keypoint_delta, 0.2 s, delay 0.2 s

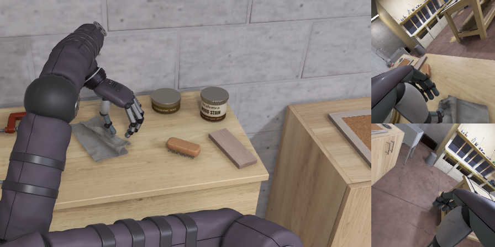R 219 662 371, 0 100 0, 100 0 0, 114, tips 15 -24 137, 21 109 141, 4 109 141, -13 110 136, -28 111 118. L -144 767 1028, 9 100 -1, -97 9 21, 27, tips 14 -21 139, 21 -62 141, 4 -63 141, -13 -63 136, -27 -66 121. Camera 1725, 3 58 81, 100 -4 0

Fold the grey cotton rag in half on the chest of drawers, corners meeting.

R500500500 L524506496473494524464508498t500500500i500500500m499501500r500500500l500500500
